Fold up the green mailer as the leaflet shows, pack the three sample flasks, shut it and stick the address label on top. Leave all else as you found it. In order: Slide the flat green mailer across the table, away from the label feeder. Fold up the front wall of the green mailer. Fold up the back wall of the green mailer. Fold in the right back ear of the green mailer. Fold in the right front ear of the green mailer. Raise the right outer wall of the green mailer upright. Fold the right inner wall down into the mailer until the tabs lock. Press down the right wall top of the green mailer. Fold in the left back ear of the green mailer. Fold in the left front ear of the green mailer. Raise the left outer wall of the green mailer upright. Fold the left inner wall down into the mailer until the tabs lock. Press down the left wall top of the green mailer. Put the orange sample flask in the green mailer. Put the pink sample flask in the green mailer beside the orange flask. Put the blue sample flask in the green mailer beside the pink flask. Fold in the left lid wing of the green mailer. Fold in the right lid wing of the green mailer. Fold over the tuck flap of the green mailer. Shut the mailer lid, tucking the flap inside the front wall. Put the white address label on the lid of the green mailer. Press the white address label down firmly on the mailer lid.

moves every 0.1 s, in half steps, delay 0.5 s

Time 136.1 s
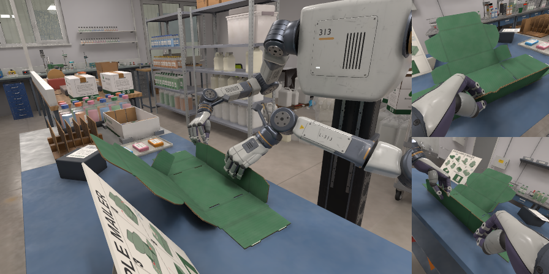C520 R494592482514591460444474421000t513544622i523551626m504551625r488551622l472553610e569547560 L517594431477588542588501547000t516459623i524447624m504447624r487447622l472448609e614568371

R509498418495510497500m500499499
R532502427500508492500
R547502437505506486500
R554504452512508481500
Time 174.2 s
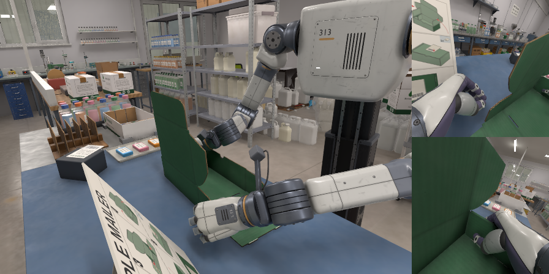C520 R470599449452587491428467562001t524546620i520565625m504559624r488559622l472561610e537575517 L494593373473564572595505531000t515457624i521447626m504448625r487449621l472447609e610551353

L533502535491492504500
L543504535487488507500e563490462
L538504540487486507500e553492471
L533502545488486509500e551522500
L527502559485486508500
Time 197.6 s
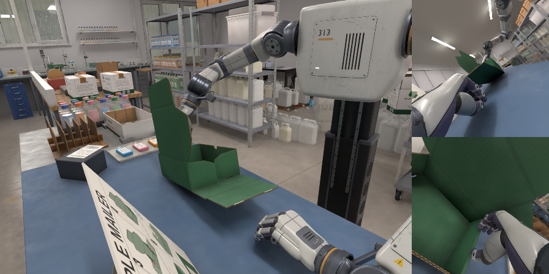C520 R472582459499600498416498446049t515515624i521579626m504578625r488579622l473581609e515527554 L530600363456564562537577448000t510456623i522451624m502448627r487449621l472447609e612533339

Rt498496501
Rt498497501
Rt498497501
Rt498496500
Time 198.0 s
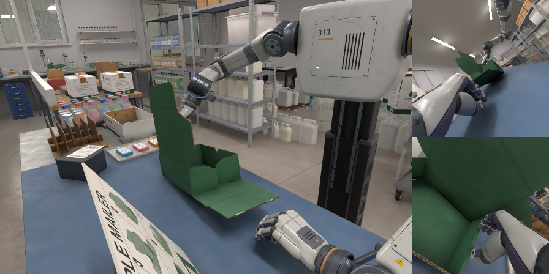C520 R472582459499600498416498446048t518515624i521579626m504578625r488579622l473581609e515526554 L531600363456564562537577448000t510456623i522451624m502448627r487449621l472447609e612533339

hold
hold
hold
hold
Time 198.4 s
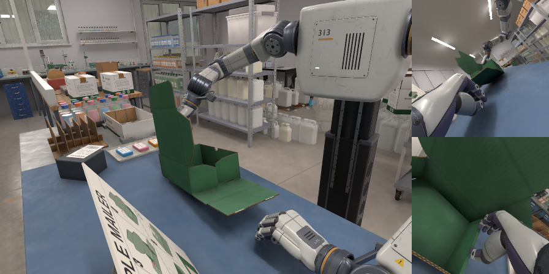C520 R472582459499600498416498446048t516515625i521579626m504578625r488579622l473581609e515527554 L531600363456564562537577448000t510456623i522451624m502448627r487449621l472447609e612533339

Rt501497501
Rt502497501
hold
hold
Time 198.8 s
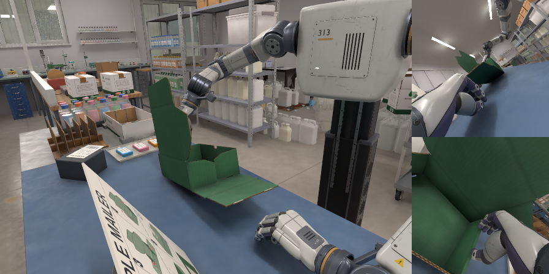C520 R472582459499600498416498446049t514515624i521579626m504578625r488579622l473581609e515527554 L531600363456564562537577448000t510456623i522451624m502448627r487449621l472447609e612533339

Rt503497500
hold
Rt503497500
hold
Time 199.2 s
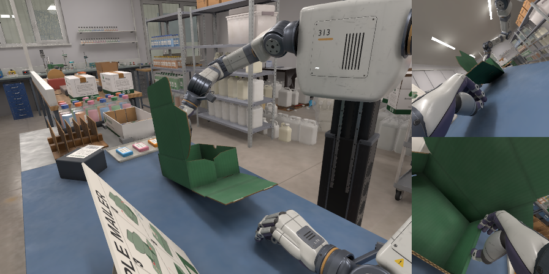C520 R472582459499600498416498446048t513515624i521579626m504578625r488579622l473581609e515527554 L531600363456564562537577448000t510456623i522451624m502448627r487449621l472447609e612533339

Rt502497501
hold
hold
hold
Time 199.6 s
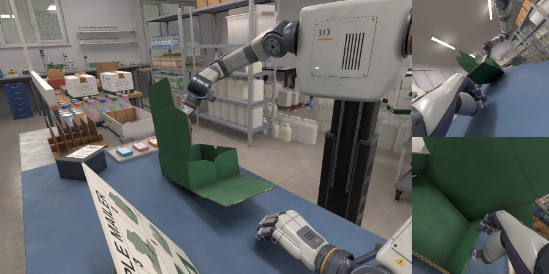C520 R472582459499600498416498446048t514515624i521579626m504578625r488579622l473581609e515527554 L531600363456564562537577448000t510456623i522451624m502448627r487449621l472447609e612533339

hold
hold
Rt500497500
hold
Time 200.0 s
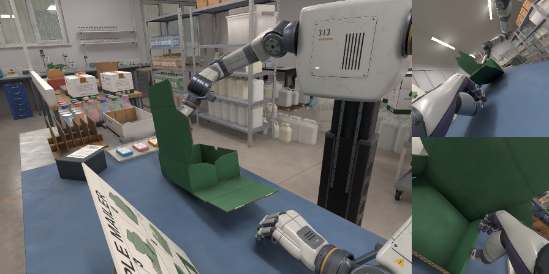C520 R472582459499600498416498446048t516515624i521579626m504578625r488579622l473581609e515527554 L531600363456564562537577448000t510456623i522451624m502448627r487449621l472447609e612533339

hold
hold
Rt499497501
hold
hold
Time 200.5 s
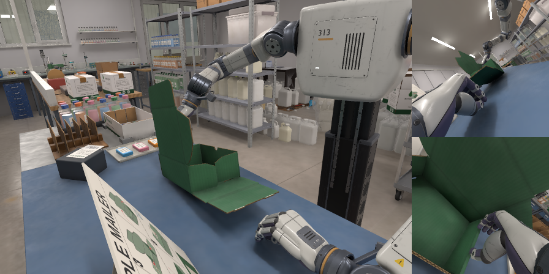C520 R472582459499600498416498446048t516515624i521579626m504578625r488579622l473581609e515526554 L531600363456564562537577448000t510456623i522451624m502448627r487449621l472447609e612533339

hold
hold
Rt502497500
hold
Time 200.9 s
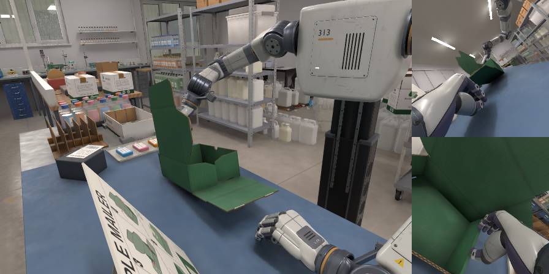C520 R472582459499600498416498446048t515515624i521579626m504578625r488579622l473581609e515527554 L531600363456564562537577448000t510456623i522451624m502448627r487449621l472447609e612533339

hold
Rt502497500
Rt503497500
hold
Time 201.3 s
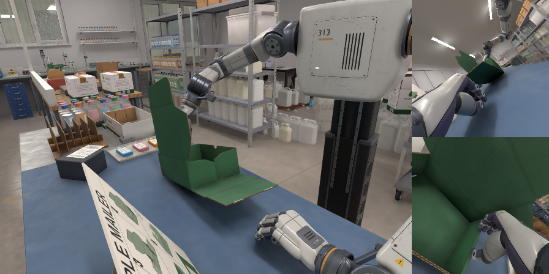C520 R472582459499600498416498446048t514515625i521579626m504578625r488579622l473581609e515527554 L531600363456564562537577448000t510456623i522451624m502448627r487449621l472447609e612533339

Rt502497501
hold
hold
hold
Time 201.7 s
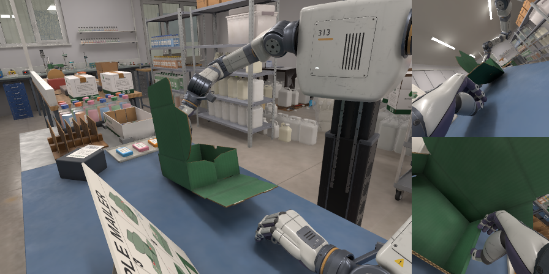C520 R472582459499600498416498446049t514515624i521579626m504578625r488579622l473581609e515527554 L531600363456564562537577448000t510456623i522451624m502448627r487449621l472447609e612533339

hold
Rt500497501
hold
hold
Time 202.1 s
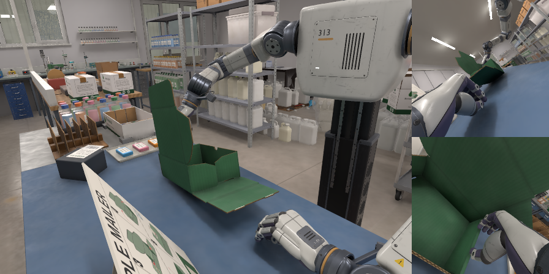C520 R472582459499600498416498446048t516515624i521579626m504578625r488579622l473581609e515527554 L531600363456564562537577448000t510456623i522451624m502448627r487449621l472447609e612533339

Rt500497500
Rt500497500
hold
Rt500497500
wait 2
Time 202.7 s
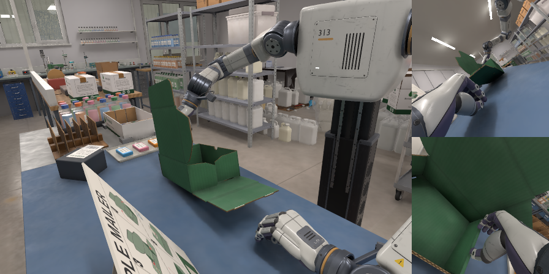C520 R472582459499600498416498446048t515515625i521579626m504578625r488579622l473581609e515526554 L531600363456564562537577448000t510456623i522451624m502448627r487449621l472447609e612533339

hold
hold
hold
hold
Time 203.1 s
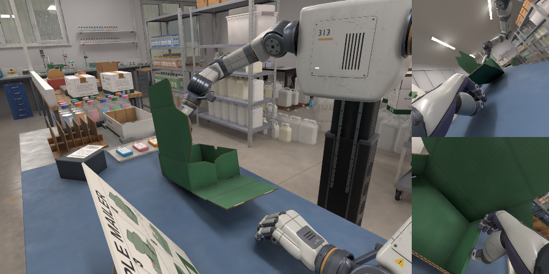C520 R472582459499600498416498446048t515515624i521579626m504578625r488579622l473581609e515526554 L531600363456564562537577448000t510456623i522451624m502448627r487449621l472447609e612533339

hold
Rt501498501
Rt502498501
Lm501503499
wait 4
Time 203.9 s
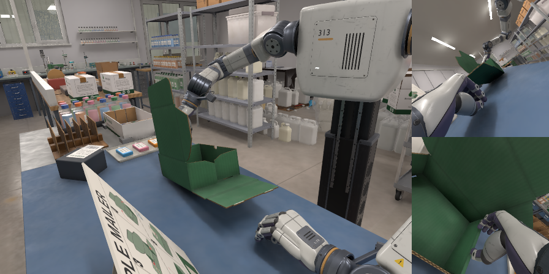C520 R472582459499600498416498446049t514515624i521579626m504578625r488579622l473581609e515527554 L531600363456564562537577448000t510456623i522451624m502448627r487449621l472447609e612533339

Rt502497500 L490502517m500502499
R500516502498502500500 L479502534
R499516504495502497500 L470502548
R499518504493500496500 L468502549
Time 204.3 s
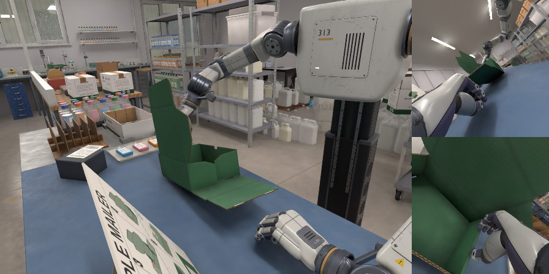C520 R472582459499600498416498446048t515515625i521579626m504578625r488579622l473581609e515526554 L531600363456564562537577448000t510456623i522452624m502448628r487449621l472447609e612533339

R500520502490500494500 L473502541
R505522497492500494500t500498500 L482498527
R508524490 L489490515
R511526487502500500500t500499501 L492482508
R511526485507502502500 L493478506
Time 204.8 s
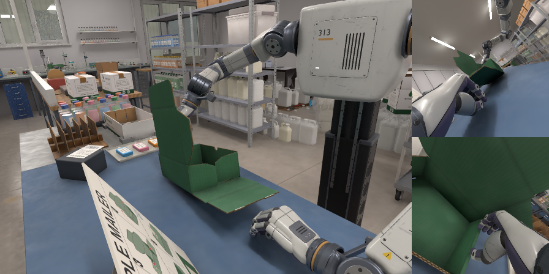C520 R472582459500600497415498447049t516515624i521579626m504578625r488579622l473581609e516527554 L528600369456564563537577448000t510456623i522452624m502448628r487449621l472447609e610533340

R511528487509502504500e490520482 L491472506t499501500m500501499
R508528492507502504500 L493468506505500503500t499503500i500498500m500500499r500498500l500498500
R505528497 L490460511510500506500t499507501i500496501m500497500r500496500l500496500
R504528499500500502500t503500501m501500501 L480446529512500507500t499512501i501490501m500493500r500495500l501494500e501482494
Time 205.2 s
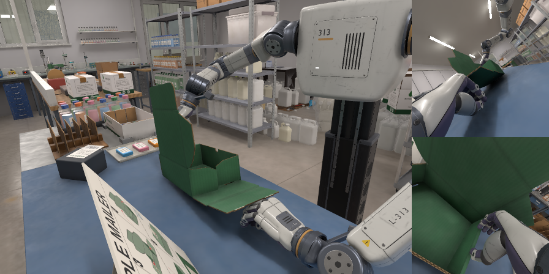C520 R473582458504600493416499446049t515515624i521579626m504578625r488579622l473581609e516527554 L524599375456564562537577448000t510456623i522452624m501449628r487449621l472447609e609533341

Rt504500501 L465432553510500506500t499509501i500493501m500495500r500494501l500494500e492470494
Rm501501501 L458432566t501509500i499490500m501493498r500495500l500493500
Rt504500501 L458444566t502504500i499495500m502490500r500496500
L461456559t503506500i499493500m502488499r500491500l500493500
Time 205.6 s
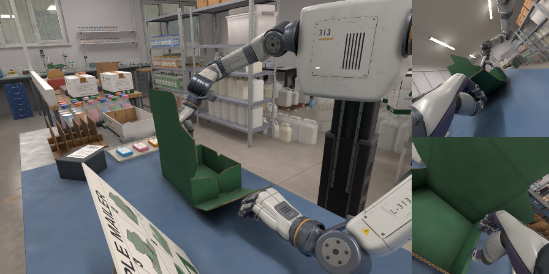C520 R474582455502600498415501447049t513515624i521579626m503578625r488579622l473581609e512527551 L523594376455563563537577448000t510457623i522451624m501448627r487449621l472447609e610529339

L462470556i500495500m502488499
L465484552t502505500i500494500m503488498r500492500l500493500
L468496549t502503500m502490498
L477502532i500496500m502494499
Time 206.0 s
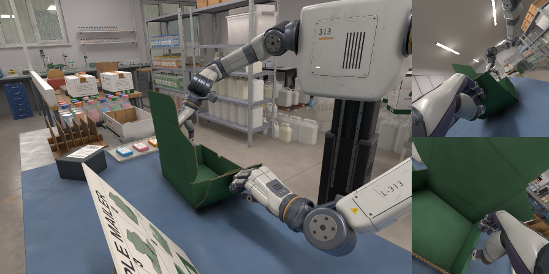C520 R474582455502600499415501447049t514515624i521579626m504578625r488579622l473581609e512528550 L519582385453557567534582453011t509468624i522442625m502443626r487442622l473439609e609525337

Lm499502501
Lt501500500i500497500m498506502
Li500497501m498506502
Rm499501500 L496502499500500500500m499504501
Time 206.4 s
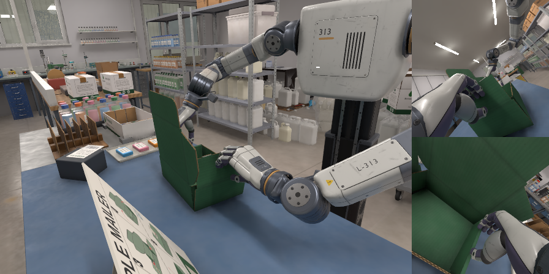C520 R474582455502600499416501446048t515515624i521579626m505578625r488579622l473581609e512528550 L512575396453557567534582453027t512474624i521435625m505430624r487433621l473432609e605523339

Lt501499500
hold
Rt503500501 L492504500
hold
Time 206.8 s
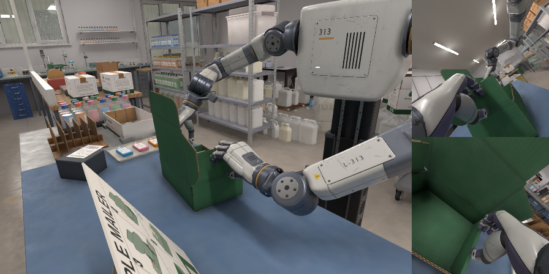C520 R474582455502600499416501446048t515515624i521579626m505579625r488579622l473581609e512528550 L510575400453557567533582453031t513476624i521432625m505427624r487431621l473429609e603524340

hold
hold
Rm500499500 L488506503508514498500t501501501m500499500r500499500l500499500
L481508507516526496500t501502500i499498500r500498500
L476510510519536493500
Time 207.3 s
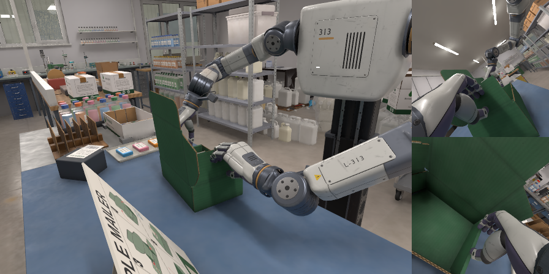C520 R474582455502600499416501446048t515516624i521579626m504579625r488579622l473581609e512528550 L510575400452557567533582453029t514475624i521431625m504431625r487431621l473429609e603524340

Rt503499500 L476510512517534494500t500502500i500496500m500498500r500498500l500498500
L482510512511528493500t500502500i500496500r500498500
Rt502499500 L486510511505518495500t500504500i500496500m500494500r500496500l500495500
L490508511499506496500i500498500m500493501
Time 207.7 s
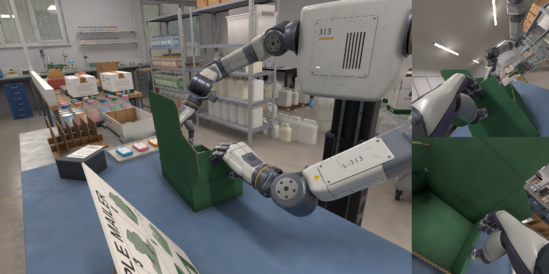C520 R475582455502600499416501446048t515516625i521579626m504579625r488579622l473581609e512528550 L509575400454556569532583454029t515475624i521431626m504431625r487431621l473428609e602524341

L495508512493496498500t500505500i500496500m500490501r500494500l500495500
L496508511487492499500m500491501r500494500
Rt502500501 L496508511485492497500t500506500i500495500m500489500r500494500l500495500
L495508512483494496500t500504500m500491500r500497500
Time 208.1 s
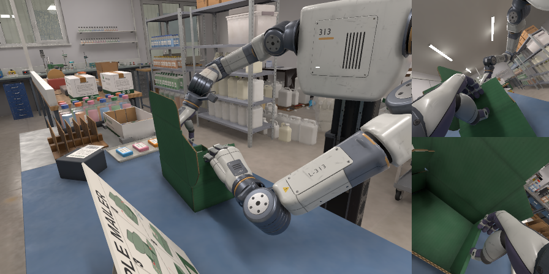C520 R474582455502600500416501446048t516515624i521579626m504578625r488579622l473581609e512528550 L507576402472549582525587457033t515477624i521427625m504431625r487428621l473427609e589530354

L493508512480494494500t500505500i500495500m500490500r500496500l500495500
L491510513480494494500t500504500m500492501
L493512512482494494500t500505500i500495500m500491501r500495500l500495500
L493512512480496493500t500504500m500494501l500498500
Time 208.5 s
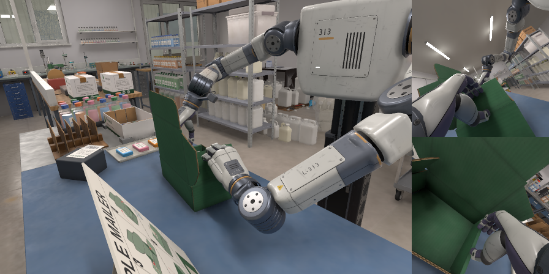C520 R474582455502600500416501446048t515515624i521579626m504578625r488579622l473581609e512528550 L506577404473552581527585454044t515482624i521423625m504423625r487422621l473421609e588529354

L493512514477496491500t500505500i500496500m500494500r500496500e500478490
Rt501500502 L490514517472496488500m500497500l500498500e496472493
L490518517468496485500i500498500r500498500l500499500e491464496
L490518517465498484500m500500501l500499500
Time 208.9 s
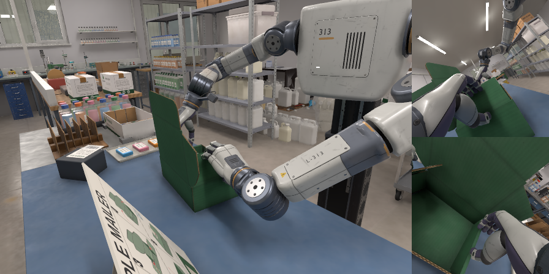C520 R474582455502600499416501446048t516516624i521579626m504578625r488579622l473581609e512528550 L506578405471562573531578445057t515488624i521418625m504413625r487417621l473415609e590524350

L492522516463498482500m500503501l500499500
Rt502499500 L494522516463498482500m500505500e467446518
L495524514462500480500t500499500i500503500r500502500l500502500e467450524
L496524511464500480500m500505500e462454532
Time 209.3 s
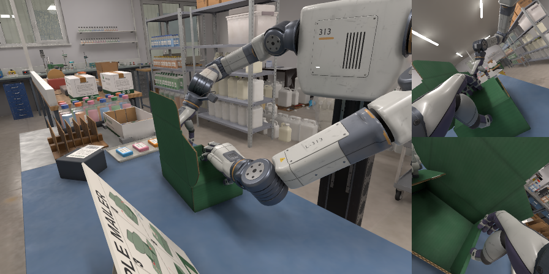C520 R474582455502600499416501446048t515516624i521579626m504578625r488579622l473581609e512528550 L506581408473574562537567436068t515493624i521413625m504407625r487413621l473412609e590519348

L496526507468502477500i500505500m500505500r500505500l500504500e460456540
L497524505472502478500m500505500e463462542
L499524502476500479500i500505500m500505500r500505500l500504500e465472541
L500520500479500482500t501491500i500503500m500501500e471476536
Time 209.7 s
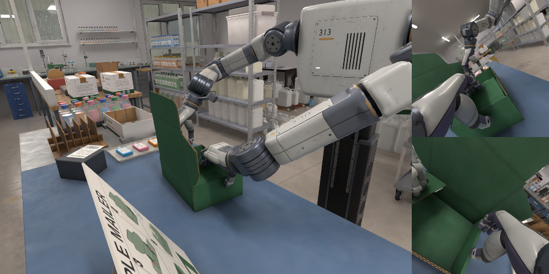C520 R474582455502600499416501446048t515516625i521579626m504578625r488579622l473581609e512528550 L505585410481589541544545423069t515494624i521412625m504408626r487412621l473410609e585508350

Rt501499501 L500520498482500484500e475486533
L500518498486502485500t500491500i500503500m501502500r500503500l500502500
L500518500489502486500t500494500i501505500m500504500r500501500l500503500
Rt501499500 L500516498489500488500t500495500m500504500l500504500e489492521
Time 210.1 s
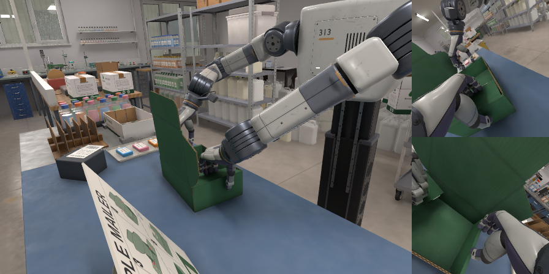C520 R474582455502600499416501447048t515516624i521579626m504578625r488579622l473581609e512528550 L506590411494598521548521415064t515494624i520416625m504413625r487416621l473415609e578500356

L501514498489500490500t500495500i500505500m500504500r500501500l500504500e488498517
L501514498489500490500t500495500i500505500m500504500l500504500e493498514
Rt500499501 L501512496489500490500t500495499i500506499l500504500e489502515
L499510496492500492500t500495499i500506499m500504499l500504500e491504513
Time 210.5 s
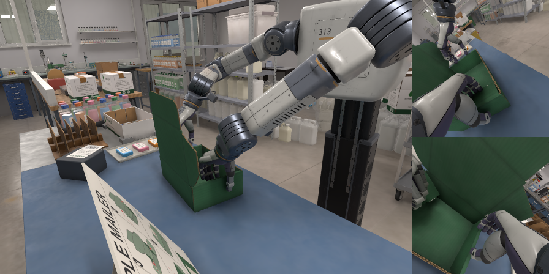C520 R474582455502600499416501447048t515516625i521579626m504578625r488579622l473581609e512528550 L507593410505599509550505413054t515486624i520419625m504415625r487419621l473418609e574497363

L499508494494500491500r500501500e494504510
L499508494494500493500t500497500i500505500m500503500l500502500e499502504
L499508494497500495500e497504505
L501506494497500497500t500498500i500505500m500503500l500502500e501506496
